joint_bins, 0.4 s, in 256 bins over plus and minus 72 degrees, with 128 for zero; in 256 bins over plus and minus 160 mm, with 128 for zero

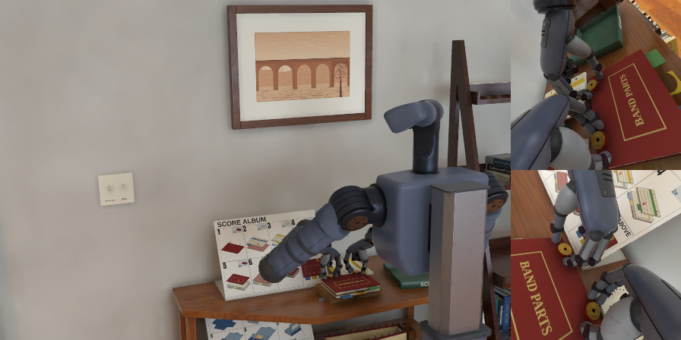R joints 37 24 -58 104 31 -68 23, 498 -8 69, -1 0 -100, 78 62 -1, 31, tips 15 23 125, 24 69 125, 6 70 125, -10 40 66, -21 39 59. L joints 36 35 -48 98 68 -67 -33, 493 102 69, 1 2 -100, -28 96 1, 31, tips 15 -24 125, 23 -69 125, 7 -70 125, -10 -40 64, -21 -38 58. Torso joints 731. Base. Camera -1315 901 886, 94 -27 -20, -28 -96 -3

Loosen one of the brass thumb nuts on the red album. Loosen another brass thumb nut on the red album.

117 103 132 124 73 83 192 83 128 128 128 128 128 128 128 128 128 128 128 128 128 128 128 150 112 116 92 158 90 47 83 128 128 128 128 128 128 128 128 128 128 128 129 127 127 130 128 128 128 128
